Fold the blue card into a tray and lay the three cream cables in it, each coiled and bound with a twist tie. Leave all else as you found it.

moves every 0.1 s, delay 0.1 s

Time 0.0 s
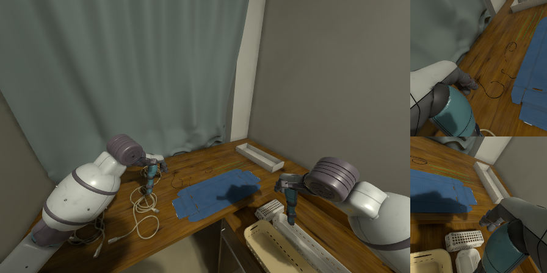C523 R578613347500600500519500598119t521486652i530630654m506630655e646604244 L443612378499600500481500402119t521513652i530370654m506370654e373621284 E511524

hold
B500499502
B500496506
B499491511
B499485517
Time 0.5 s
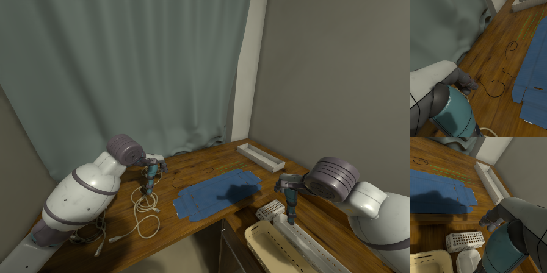C523 R578613347500600500519500598119t521486652i530630654m506630655e646604243 L444612378500600500481500402119t521513652i530370654m506370654e373621285 E511524

B498481523
B498477528
B498473532
B499470537
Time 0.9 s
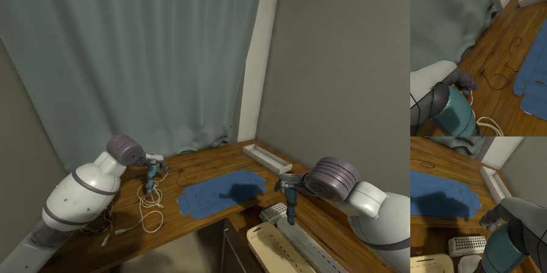C523 R578613348500600500519500598119t521486652i530630654m506630655e645604243 L443612378500600500481500402119t521513652i530370654m506370654e373621286 E511524

B499467541
B498465543
B498463545
B498462547
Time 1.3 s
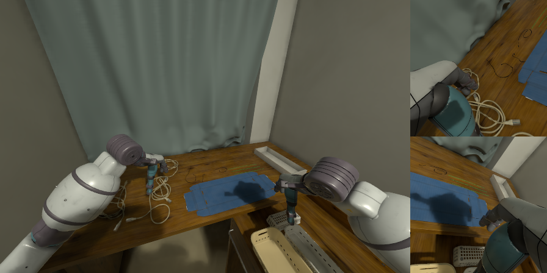C523 R578613347500600500519500598119t521486652i530630654m506630655e646604244 L443612378500600500481500402119t521513652i530370654m506370654e373621284 E511524

B498461549
B498461549
B498461548
B498462546
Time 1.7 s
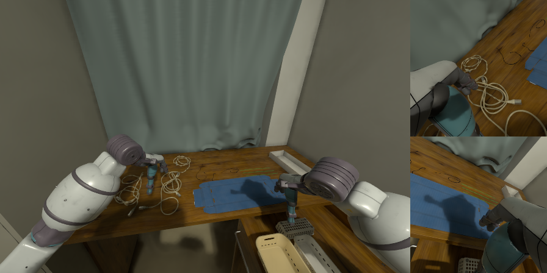C523 R578613348500600500519500598119t521486652i530630654m506630655e644604242 L443612378500600500481500402119t521513652i530370654m506370654e373621287 E511524

B498464544
B499466541
B499469538
B498472534
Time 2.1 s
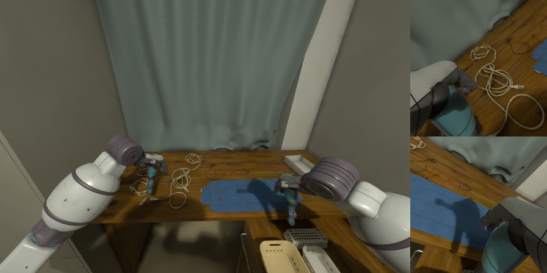C523 R578613348500600500519500598119t521486652i530630654m506630655e645604243 L443612378500600500481500402119t521513652i530370654m506370654e373621287 E511524

B498476530
B499480525
B499485520
B499489514
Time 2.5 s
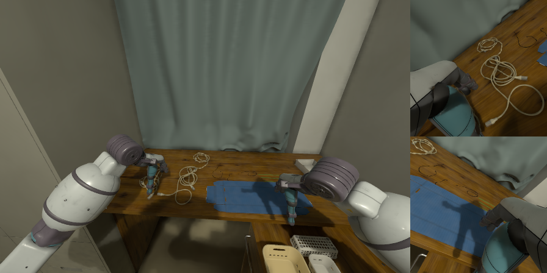C523 R578613348500600500519500598119t521486652i530630654m506630655e645604244 L443611378499600500481500402119t521513652i530370654m506370654e373621285 E511524

B499494508
hold
hold
hold
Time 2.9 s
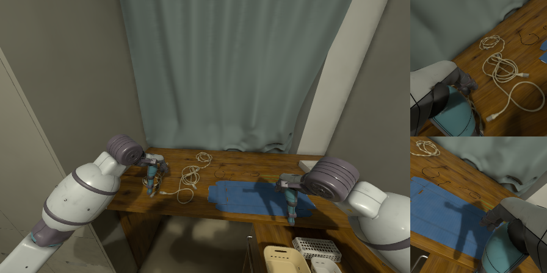C523 R578613348500600500519500598119t521486652i530630654m506630655e645604244 L443612378499600500481500402119t521513652i530370654m506370654e373621284 E511524

hold
hold
hold
hold
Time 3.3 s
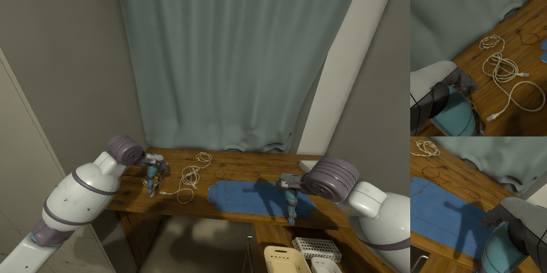C523 R578613347500600500519500598119t521486652i530630654m506630655e646604244 L443612378499600500481500402119t521513652i530370654m506370654e373621284 E511524

hold
E495504
E475521
E448544
E428561
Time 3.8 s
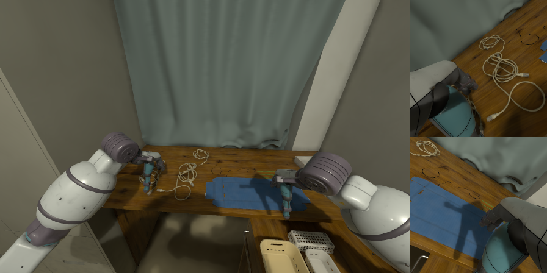C526 R572612351500600500514500599119t521486652i530630654m506630655e645603251 L436611375499600500486500401119t521513652i530370654m506370654e371620279 E508526

E428560
E450542
hold
hold
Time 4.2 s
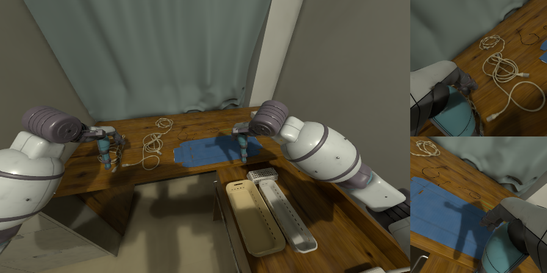C538 R539608367500600500489500599119t521486652i530630654m506630655e634598288 L401606356500600500511500401119t521513652i530370654m506370654e362616246 E493538

hold
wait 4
Lt500504499i500494498m500498499
Lt500514494i500487493m500489494
Lt500523487i500475483m500484489
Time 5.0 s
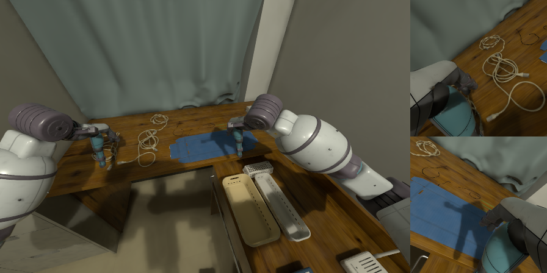C540 R534607369500600500486500599119t521486652i530630654m506630655e632598293 L397606353500600500515500401119t521514652i530369653m506370654e361615242 E491540

Lt501525481i500475480m500475481
Lt499518485m500482486
Lt499510490m500490491
Lt500504495i500496495m500494494
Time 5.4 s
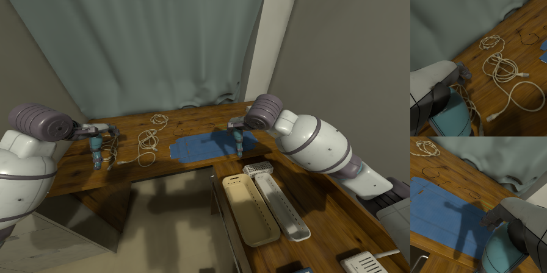C540 R534607369500600500486500599119t521486652i530630654m506630655e632598293 L397606353500600500515500401119t521542633i530343633m506344636e361615242 E491540

Li500498498
hold
Rt500496499i500506498m500502499
Rt500486494i500516492m500511494
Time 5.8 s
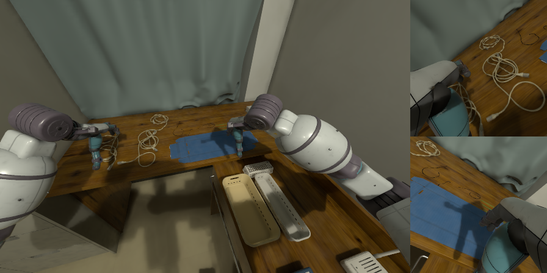C540 R534607369500600500486500599119t521486652i530630654m506630655e632598293 L397606353500600500515500401119t522545630i530340631m506340632e361615242 E491540

Rt499477487i500524484m500516489
Rt499475482i500524481m500525481
Rt503481484i500517483m500517485
Rt501490490i500509489m500512489
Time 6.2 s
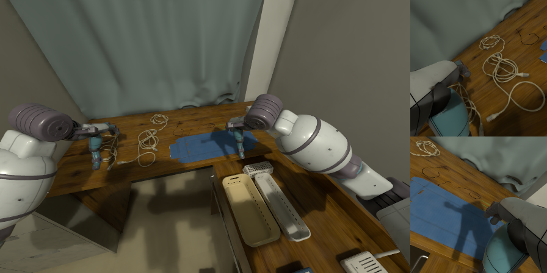C540 R534607369500600500486500599119t521462638i530654638m506651640e632598293 L397606353500600500515500401119t522545630i530340631m506340631e361615242 E491540

Rt499496495m500506494
Rt499499498
hold
hold
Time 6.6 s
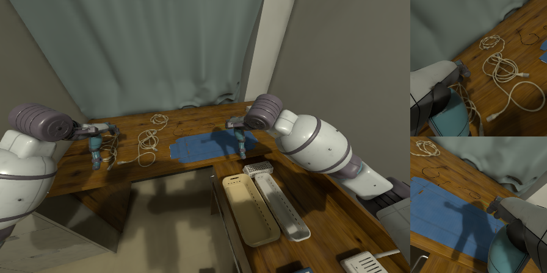C540 R534607369500600500486500599119t521455630i530659630m506659632e632598293 L397606353500600500515500401119t522545630i530340631m506340631e361615242 E491540

R498501498499500501500
R495502497498499502500
R492503495497499504500e502498499
R490504493497499505500e504497499
R489504491496499506500e504497498
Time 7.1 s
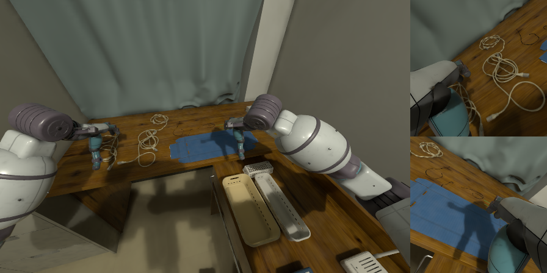C540 R532608367497600498485502599119t522455630i530659630m506660631e632598293 L397606353500600500515500401119t522545630i530340631m506340631e361615242 E491540

R486506488494499508500e503499498
R484505487493499509500e503498498
R482506484491499511500e504498498
R480504482490499512500e505497497
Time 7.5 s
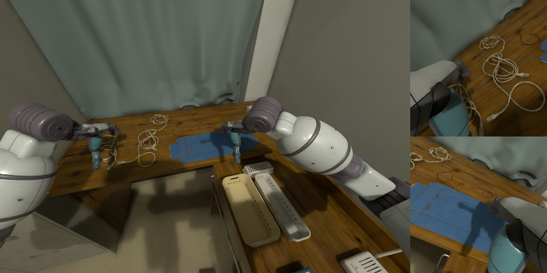C540 R526610362487599490483507598119t522455630i530659630m506660631e633597292 L397606353500600500515500401119t522545630i530340631m506340631e361615242 E491540

R479504480489499513500e505497496
R478502478487500514500e505496496
R477501475485501515500e506496496
R476499473484502516500e506496496
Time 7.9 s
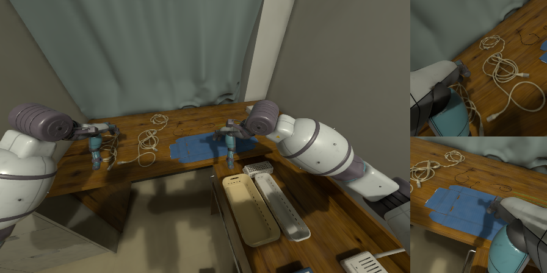C540 R516611353470592475480519596119t522455630i530659630m506660631e635596291 L397606353500600500515500401119t522545630i530340631m506340631e361615242 E491540

R476496472482502516500e507496496
R477493471480503517500e507495496
R477489471478505517500e507495495
R478486471476506518500e507495494
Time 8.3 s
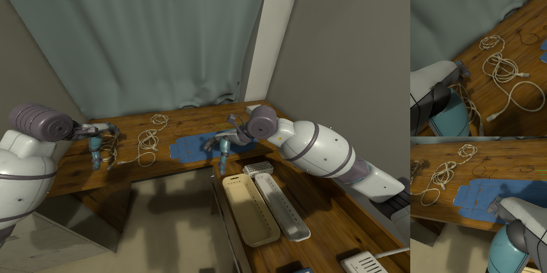C540 R506610342452577458476535591119t522455630i530659630m506660631e637594290 L397606353500600500515500401119t522545630i530340631m506340631e361615242 E491540

R479482473474507518500e508494494
R482480476472508518500e508495494
R483476480470509517500e508494495
R485474483468510517500e507494494
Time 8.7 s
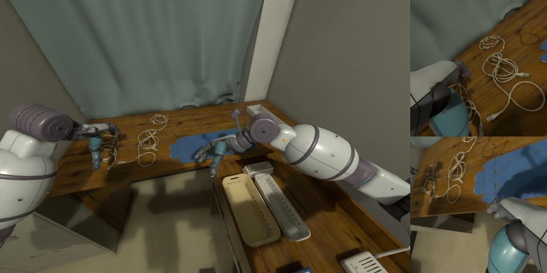C540 R495601329430540441472561574119t522455630i530659630m506660631e640591288 L397606353500600500515500401119t522545630i530340631m506340631e361615242 E491540

R488471488466511516500e508494493
R491471494464512515500e508494493
R493472501463512514500e508494494
R496474507461513514500e508494493
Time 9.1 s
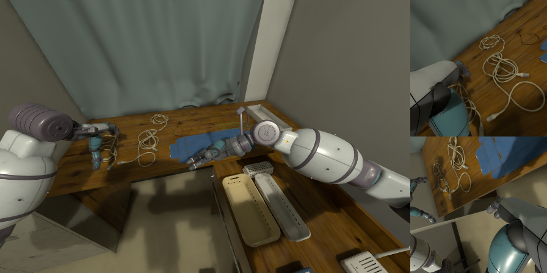C540 R489587324417494445464583544119t522455630i530659630m506660631e643589286 L397606353500600500515500401119t522545630i530340631m506340631e361615242 E491540

R499476514460514513500e508494493
R501480519459514511500e508494493
R504485524459514510500e507493494
R507490528459515510500e508492493
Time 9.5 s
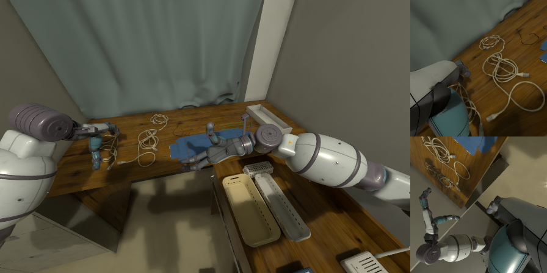C540 R488575330414454477453588502119t522455630i530659630m506660631e646586283 L397606353500600500515500401119t522545630i530340631m506340631e361615242 E491540

R509494531459515510500e507493494
R510496532460515509500e507492495
R512499533462515508500e506491496
R513500532465515508500e506490497
